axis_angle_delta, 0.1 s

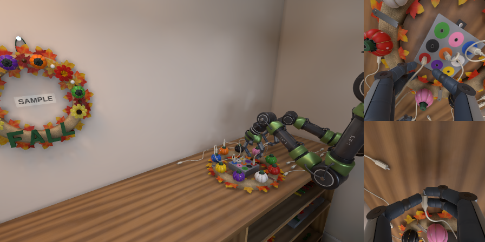R 609 -41 56, 15 13 -98, -99 -3 -15, 5, tips 0 -12 128, 12 9 129, -12 12 129. L 520 222 94, -5 -12 -99, 90 42 -10, 29, tips 0 24 145, 12 -23 147, -12 -22 147. Base. Camera -93 1071 630, 81 -49 -31, -53 -85 -3

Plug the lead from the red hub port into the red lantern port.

right position: 1.7 1.7 2.8; rotation: 0.69 -0.63 -0.35 11.5; gripper: 0.0; thumb: 0.0 0.8 -0.5; index: 0.0 -0.6 -0.3; middle: 0.0 -0.6 -0.3
left position: 2.2 -1.6 4.7; rotation: -0.75 0.41 0.52 1.9; gripper: 3.0; thumb: 0.0 0.1 0.0; index: 0.0 0.0 0.0; middle: 0.0 -0.1 0.0
base: 0.0 0.0 0.0
